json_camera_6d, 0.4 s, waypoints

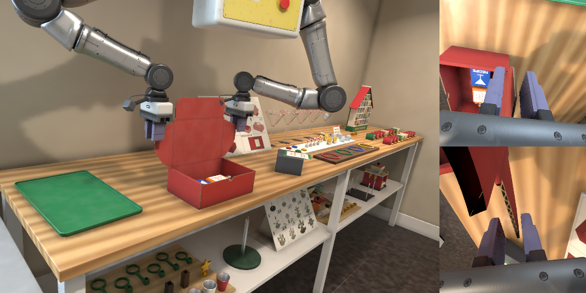R 68 -72 1176, -11 96 26, -69 -26 67, 24. L -194 -33 921, -11 96 26, -69 -26 67, 24. Base. Camera 1281, 11 -96 -26
{"right": {"position": [0.068, -0.072, 1.176], "rotation": [-0.713, 0.104, -0.693, -0.692, -0.259, 0.674], "gripper": 0.024}, "left": {"position": [-0.194, -0.033, 0.921], "rotation": [-0.710, 0.103, -0.696, -0.695, -0.259, 0.671], "gripper": 0.024}, "base": [0.000, 0.000, 0.000]}

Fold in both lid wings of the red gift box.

{"right": {"position": [0.052, -0.070, 1.161], "rotation": [-0.717, 0.101, -0.690, -0.688, -0.261, 0.677], "gripper": 0.024}, "left": {"position": [-0.178, -0.035, 0.935], "rotation": [-0.707, 0.109, -0.699, -0.699, -0.265, 0.665], "gripper": 0.024}, "base": [0.000, 0.000, 0.000]}
